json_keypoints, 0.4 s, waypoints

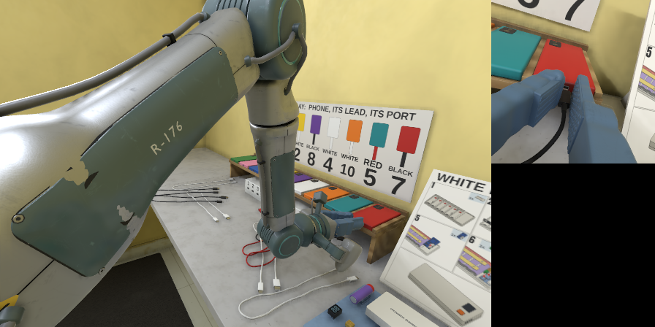R 598 409 113, 95 28 -12, 29 -96 0, 10. Base. Camera 199 -83 426, 19 94 -28, 98 -19 4
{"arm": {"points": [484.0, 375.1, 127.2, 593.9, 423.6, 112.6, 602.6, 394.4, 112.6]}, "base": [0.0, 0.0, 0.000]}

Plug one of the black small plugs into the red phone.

{"arm": {"points": [489.6, 377.1, 128.4, 600.6, 421.0, 112.4, 606.6, 400.7, 112.4]}}
